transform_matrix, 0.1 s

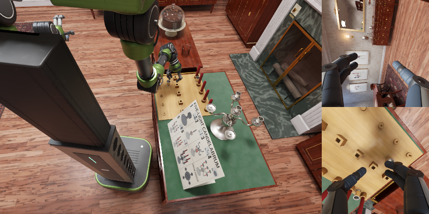R 473 -359 912, 0 0 -100, 48 88 0, 41, tips 0 -29 145, 12 29 146, -12 29 147. L 502 326 1232, 95 24 -18, -17 -4 -98, 80, tips 0 49 146, 12 -48 147, -12 -48 147. Base. Camera -347 -345 1817, 53 5 -85, 12 -99 2
right matrix: -0.877 0.481 -0.001 0.473 0.481 0.877 -0.004 -0.359 -0.001 -0.004 -1.000 0.912; gripper: 0.041; thumb: 0.000 -0.029 0.145; index: 0.012 0.029 0.146; middle: -0.012 0.029 0.147
left matrix: 0.245 -0.175 0.954 0.502 -0.969 -0.040 0.242 0.326 -0.005 -0.984 -0.179 1.232; gripper: 0.080; thumb: 0.000 0.049 0.146; index: 0.012 -0.048 0.147; middle: -0.012 -0.048 0.147
base: 0.000 0.000 0.000

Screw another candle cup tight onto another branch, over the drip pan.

right matrix: -0.909 0.416 0.002 0.507 0.416 0.909 0.004 -0.326 0.000 0.004 -1.000 0.884; thumb: 0.000 -0.030 0.145; middle: -0.012 0.029 0.146
left matrix: 0.245 -0.174 0.954 0.502 -0.970 -0.041 0.241 0.326 -0.003 -0.984 -0.179 1.232; index: 0.012 -0.048 0.146; middle: -0.012 -0.048 0.146
